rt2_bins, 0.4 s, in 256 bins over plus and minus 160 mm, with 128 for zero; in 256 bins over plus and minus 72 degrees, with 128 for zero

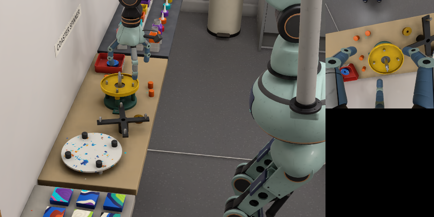R 471 96 936, 1 1 -100, 51 86 1, 115, tips 0 -66 147, 57 33 147, -56 32 146. Base. Camera -41 1542 1840, 22 -79 -57, -96 -28 2

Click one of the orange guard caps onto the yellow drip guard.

0 94 103 103 128 128 102 103 128 135 128 118 122 128 138 122 128 128 128 128
